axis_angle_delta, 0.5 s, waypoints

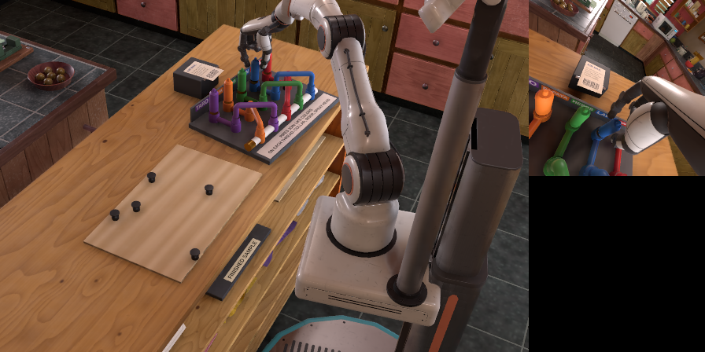R 499 -685 120, 1 -1 -100, 87 -50 1, 12, tips 7 42 176, 36 86 178, 10 64 95, -14 60 84, -31 59 76. Base. Camera 84 1125 1234, 15 -74 -65, -97 -23 5

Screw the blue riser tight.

position: 0.0 0.0 0.0; gripper: 0.0; thumb: 0.4 1.4 -0.1; index: -0.1 -1.5 -0.2; middle: 0.0 0.0 0.2; ring: 0.0 -0.1 0.2; little: 0.1 -0.1 0.2
base: 0.0 0.0 0.0
